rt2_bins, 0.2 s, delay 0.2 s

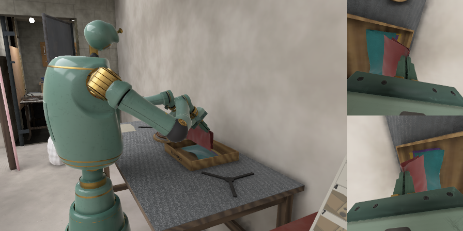R 579 -106 186, 68 1 -74, -74 -1 -68, 2. L 578 92 189, 68 2 -74, 74 2 68, 2. Base. Camera -97 -1154 540, 41 89 -22, 91 -42 -1

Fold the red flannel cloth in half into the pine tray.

0 147 129 123 129 126 128 252 146 128 123 129 124 128 251 128 128 128
